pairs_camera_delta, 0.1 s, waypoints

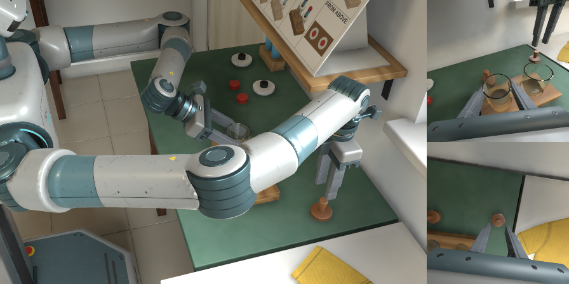R 262 105 1136, -1 75 66, 28 64 -72, 41. L 76 -5 1292, 81 42 41, 4 66 -75, 67. Base. Camera 1720, 1 -75 -66

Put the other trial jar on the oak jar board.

R: position x=+0 y=-1 z=+0 rotation rx=+0.2 ry=+0.0 rz=+0.1 grip=+1 | L: position x=+0 y=+2 z=+1 rotation rx=+0.1 ry=+0.0 rz=+0.1 grip=-10 | base forward=+0 left=+0 turn_left=+0.0
